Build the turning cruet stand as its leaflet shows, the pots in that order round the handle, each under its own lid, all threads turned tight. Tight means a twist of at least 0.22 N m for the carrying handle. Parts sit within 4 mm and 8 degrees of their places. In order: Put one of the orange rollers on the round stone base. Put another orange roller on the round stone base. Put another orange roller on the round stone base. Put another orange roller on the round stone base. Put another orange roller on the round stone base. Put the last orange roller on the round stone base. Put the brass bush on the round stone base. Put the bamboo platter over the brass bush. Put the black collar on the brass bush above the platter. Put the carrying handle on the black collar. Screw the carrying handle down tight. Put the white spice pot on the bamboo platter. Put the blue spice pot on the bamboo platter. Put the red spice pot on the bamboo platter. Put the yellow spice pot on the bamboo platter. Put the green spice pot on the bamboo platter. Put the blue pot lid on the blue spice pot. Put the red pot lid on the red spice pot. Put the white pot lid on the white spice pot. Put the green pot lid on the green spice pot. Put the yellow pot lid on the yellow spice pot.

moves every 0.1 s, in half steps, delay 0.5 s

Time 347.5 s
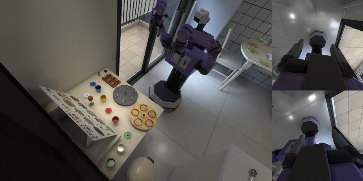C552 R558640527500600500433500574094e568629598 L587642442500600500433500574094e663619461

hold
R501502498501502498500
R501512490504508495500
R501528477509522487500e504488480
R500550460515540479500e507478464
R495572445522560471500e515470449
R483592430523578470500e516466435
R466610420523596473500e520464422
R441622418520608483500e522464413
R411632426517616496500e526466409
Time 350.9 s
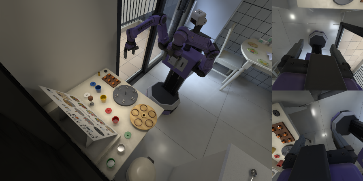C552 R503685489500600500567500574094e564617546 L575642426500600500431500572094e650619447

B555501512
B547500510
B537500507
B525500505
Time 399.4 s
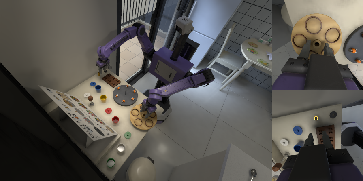C552 R449699452484598513562500579034e518623499 L542704358485598490445500584047e626627391

hold
R499520502
R499540502
R499554502
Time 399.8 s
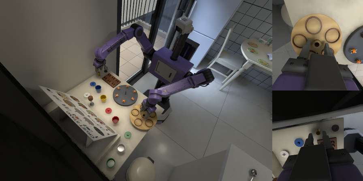C552 R443704457480597516562500579034e516624498 L542705357485598490445500584047e626628391

R500556500
R502544501
R502528501
R500516500
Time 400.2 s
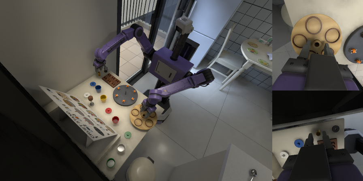C552 R442706457479597516562500579034e516625498 L542704358485598490445500584047e626628391

R500508500500500500466
hold
hold
hold
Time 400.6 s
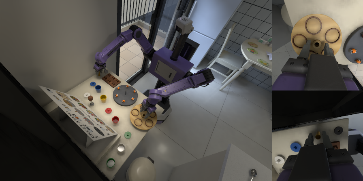C552 R442714457479597516562500579034e514627496 L542705357485598490445500584047e626628391

R503496500
R505480497
R513458490500498500500
R539432467500490500500e532474512
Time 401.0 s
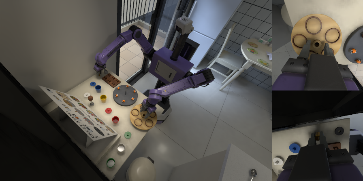C552 R442715457479596516562500579017e514627496 L542704358485598490445500584047e626628391

R568416442500484500500e549466508
R596412419500476500500e562462501
R615420406500474500500e567464492
R626430397500470500500e570470486
R632440392501470498500e567476481
R635448389501468498500
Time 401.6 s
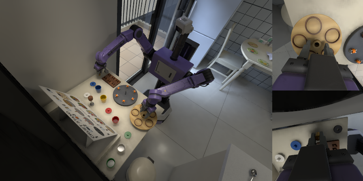C552 R445708455479597515560500580017e518624497 L542705358485598490445500584047e626627391

R636456388501468498500
R638464386498466499500
R639472385498466499500e551500462
R639482388498468499500e545506457
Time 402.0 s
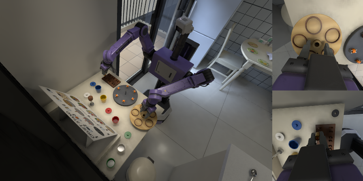C552 R463696441476596512548501588017e529618495 L542705357485598490445500584047e625628391

R632496392501470498500e539512452
R606514414501476498500
R572530441500482500500
R539528467498490499500
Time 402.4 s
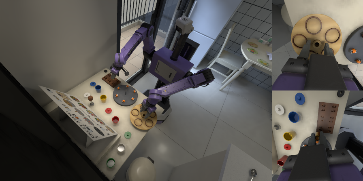C552 R484689424475596508532500595017e538617490 L542705357485598490445500584047e625627391

hold
R507508495
hold
hold
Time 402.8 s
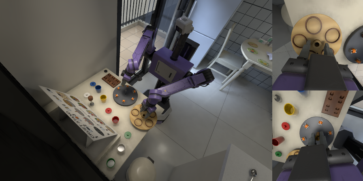C552 R503689409474596505517499598017e544619484 L542704357485598490445500584047e626627391

hold
hold
R500504500
R500508500
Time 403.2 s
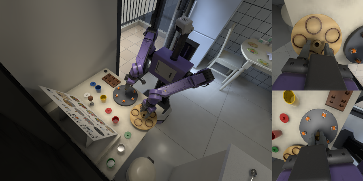C552 R506692406474597504514500599017e544619482 L542704358485598490445500584047e626627391

R500512500
R500512500
R500512500
R500512500
R500514500
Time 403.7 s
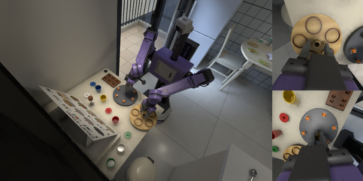C552 R506692406474597504514500599017e544619482 L542705358485598490445500584047e626627391

R500514500
R500514500
R502514501
R502512501
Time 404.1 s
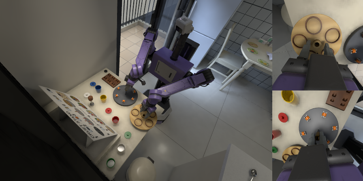C552 R506694406474597504514500599017e544620482 L542705357485598490445500584047e626627391

R500512500
R500512500
R500514500
R500514500
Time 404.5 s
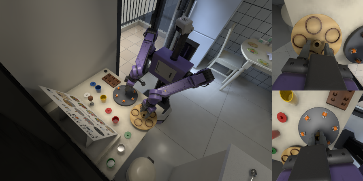C552 R506696406474597504514500599017e544620481 L542705357485598490445500584047e626627391

R500500500
hold
hold
hold
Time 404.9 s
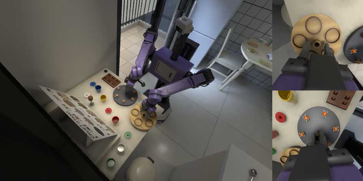C552 R506698406474597504514500599017e544620481 L542705357485598490445500584047e626627391

hold
hold
hold
R500502500
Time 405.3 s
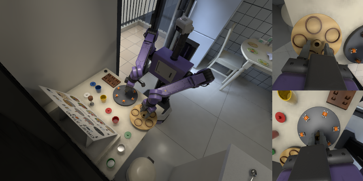C552 R506698406474596504514500599017e544620481 L542705357485598490445500584047e626627391

R499504502
hold
hold
R497506500
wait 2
R499506502
R497506500
R496506502
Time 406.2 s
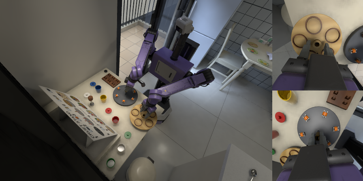C552 R506698406474597503514500599017e544620481 L542704358485598490445500584047e626627391

R497508503
R499508502
R500508503
R500506500
R500508500
R498508499
hold
R500506497
R497506497
R496506499
hold
R494506500
hold
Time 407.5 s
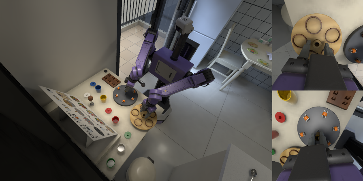C552 R506698406474596504514500599017e544620480 L542704358485598490445500584047e626627391

R495506503
R496506505
R499506504
R500508506
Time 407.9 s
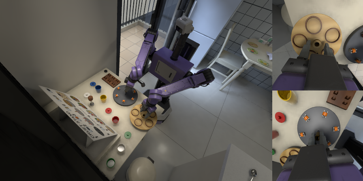C552 R506698406474597504514500599017e544620480 L542704358485598490445500584047e626627391

R500506503
hold
R498500499
R498504499
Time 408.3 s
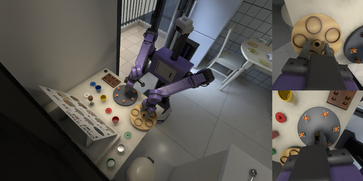C552 R506698406474597503514501599017e544620481 L542704357485598490445500584047e626627391

R497508500
R497510500
R496512502
R494512500
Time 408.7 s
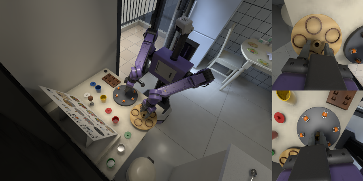C552 R506699406474597504514500599017e544620481 L542705357485598490445500584047e626627391

R494512500500500500500
R494512500
R496510502500500500500
R497508500498500499500
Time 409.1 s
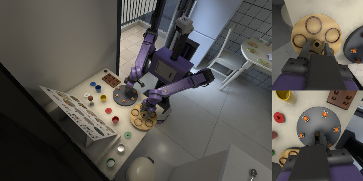C552 R506700406475597504514500599017e544620480 L542704357485598490445500584047e626627391

R497506500
R497506500500500497500
hold
R497506500
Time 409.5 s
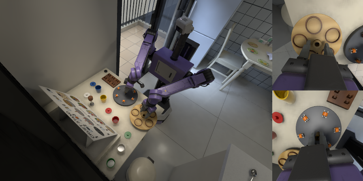C552 R506702406475597504514500599017e543621480 L542704357485598490445500584047e626627391

hold
R499506502500500497500
R499506502
R497506500
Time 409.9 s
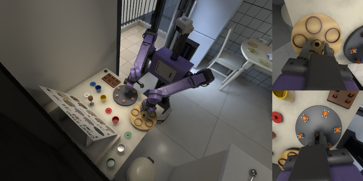C552 R506703406477597503514500599017e543621480 L542704357485598490445500584047e626627391

R497506500
R499506502
R499506502500500500500
R497506500
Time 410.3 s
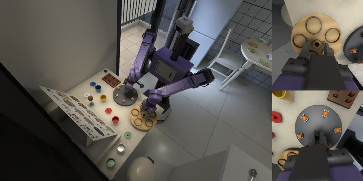C552 R506704406478598503514500599017e542621480 L542704357485598490445500584047e626627391

R497506500500500497500
R498506499
hold
R498508499
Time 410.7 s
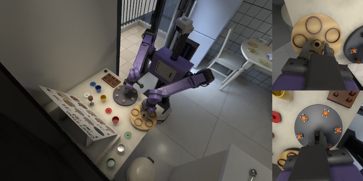C552 R506704406479598503514500599017e542621480 L542704357485598490445500584047e626627391

hold
R497508500
R497508500
R497510500
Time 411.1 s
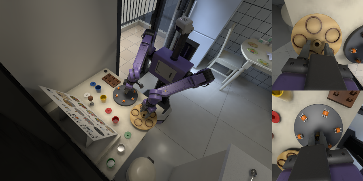C552 R506705406479598503514500599017e541622479 L542704358485598490445500584047e626627391

R497510500500500500500
R497510500
R497510500
R496508502502500501500
R496508502
R496510502
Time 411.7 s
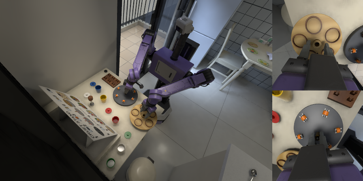C552 R506705406479598503514500599017e541622479 L542704358485598490445500584047e626627391

hold
R496508502
R496508502
R497508500
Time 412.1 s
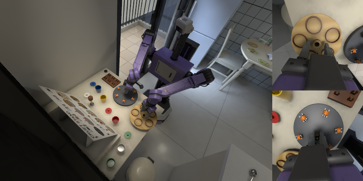C552 R506706406479598503514500599017e541622479 L542704358485598490445500584047e626627391

R497508500
R497508500500500500500
R496508502
R496508502499500502500
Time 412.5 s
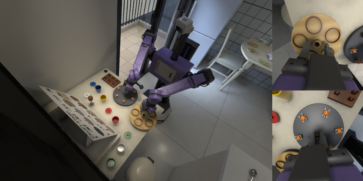C552 R506707406478598503514500599017e542622479 L542704358485598490445500584047e626627391

R496508502
R496508502
R497508500
hold
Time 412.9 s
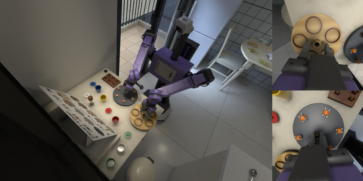C552 R506707406478598503514500599017e542622478 L542704358485598490445500584047e626627391

R496506502
R497506500
R497506500
R497506500
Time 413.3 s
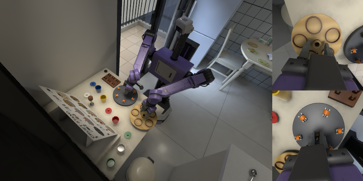C552 R506708406478597503514501599017e542622478 L542704357485598490445500584047e626627391

R497506500
R496508502
hold
R497510500
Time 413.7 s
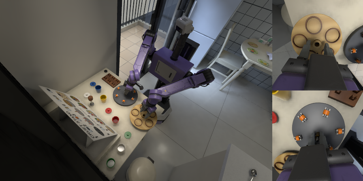C552 R506709406477597503514500599017e542622478 L542704357485598490445500584047e626627391

R497512500
hold
R497510500
hold
R498502499
hold
R498502499500500500500
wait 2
L498514499
L498526499
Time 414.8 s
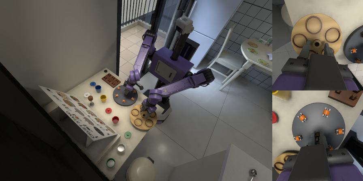C552 R506709406477597503514501599017e542622478 L542704358485598490445500584047e626627391

L500534500
L500532500
L500526500
L500520500
hold
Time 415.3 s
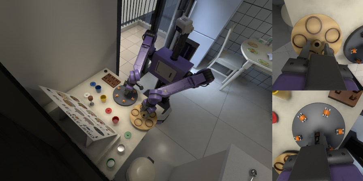C552 R506709406477597503514500599017e542622478 L542706357485598490445500584047e625628391

R498502499500500500511 L500508500500500500460
L500504500500500500460
L500502500500500500460
L500502500500500500490
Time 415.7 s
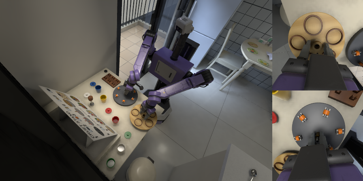C552 R506709406477597503514500599017e542622478 L542710358485598490445500584047e624629390

R500494500 L500500500500500500490
R500470500 L500488500500500500490
R496440505 L497472503
R480420523500504500500 L485452521500508500500
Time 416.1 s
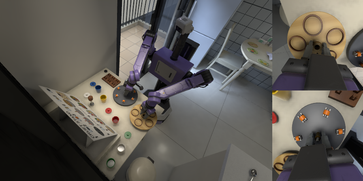C552 R506709406477597503514500599028e542622478 L542711358485598490445500584033e624629390

R461416548500508503520 L466434545500516500500
R429434576500512503500 L446428575500528500500
R402458598502516504500e475476563 L429428597500536500500
R383484611503518505500e465484559 L420436611500542500500
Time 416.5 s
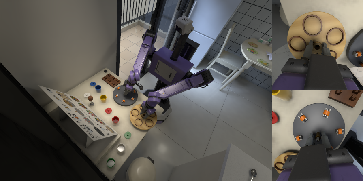C552 R506706406477597503514500599028e543622479 L542710357485598490446500584033e624628390

R375500614503520505500e460490553 L414442618500544500500
R371512616503520505500e458496546 L413452623500546500500
R371520619505520507500e459500541 L411458624500546500500
R377528624503520508500e460502540 L410468626502546501500
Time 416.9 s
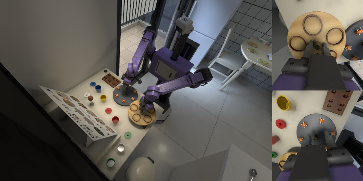C552 R497695415476597504519501598048e542618487 L535700366484598492456500590033e622627394

R386534629503520508500e462502541 L410478626502546501500
R400540638503520508500e469500545 L421502614502542501500
R416546644502520507500e474500546 L433526596502536501500
R436556648503518505500e482498548 L456546563
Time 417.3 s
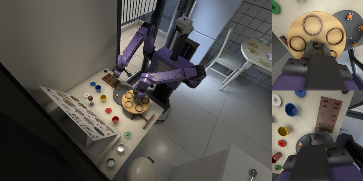C552 R477696432474596508530500595048e535616495 L521692384484599496478500598033e613628399

R455562641503516505500e488498545 L476556534499512502500
R474562613503512505500 L491544513
R487556576502508504500 L500526503
R496538541
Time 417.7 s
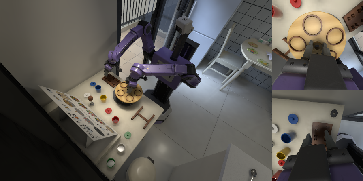C552 R460701452472595512540500592048e529617501 L508691402483599500501500600033e601634405

R500522518
hold
hold
hold
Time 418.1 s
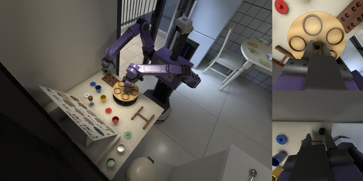C552 R454711471470594515546500589048e527617507 L505698406483598501507500600033e598636406

hold
hold
L500498503
L500500503
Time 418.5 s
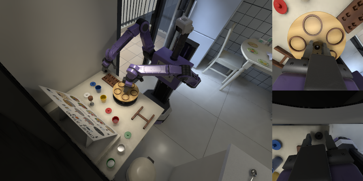C552 R453714473470594516547500588048e527617507 L505699406483598501507500600033e598636406

L500506503
L500510503
L500514500
L500514500
L500498500
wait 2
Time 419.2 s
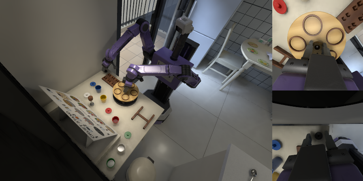C552 R453714473470594516547500588048e527617507 L505700406483598501507500600033e598636406

hold
hold
hold
hold
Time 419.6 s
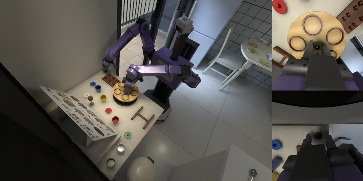C552 R453714473470594516547500588048e527617507 L505700406483598501507501600033e598636406

L500500500
L500502500
L500504500
L500506500
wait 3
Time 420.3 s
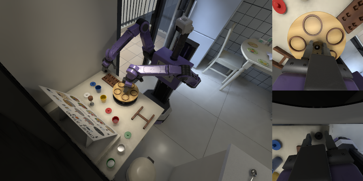C552 R454714473470594516547500588048e527617507 L505700406483598501507500600033e598636406

hold
L498506499
L497506500
L500506503
hold
L502506501
L503506500
L501506498
hold
L500506497501500498500
hold
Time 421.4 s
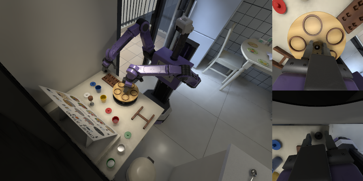C552 R454714473470594516547500588048e527617507 L505700406482598500507501600033e598636407

hold
L498504496
L497504497
L497506500
hold
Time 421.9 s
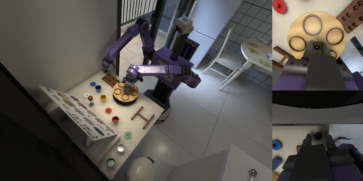C552 R454714473470594516547500588048e527617507 L505700406482598501507500600033e598636406

L497504503
hold
L499504504
L499506504
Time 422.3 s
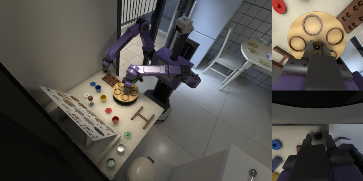C552 R454713473470594516547500588048e527617507 L505700406483599501507500600033e597637406

L500506506
hold
L503506505
L505506504
hold
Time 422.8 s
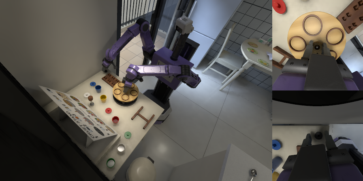C552 R454713473470594516547500588048e527617507 L505700406483599501507501600033e597637407

L504506501
hold
L502500501
L500502503
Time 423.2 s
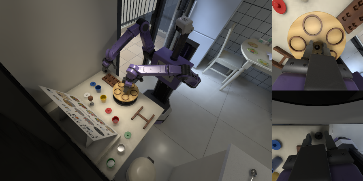C552 R453714473470594516547500588048e527617507 L505700406482598500506501600033e598636407

L499506502
L499510502
L497512500499502502500
L497510500
L497508500
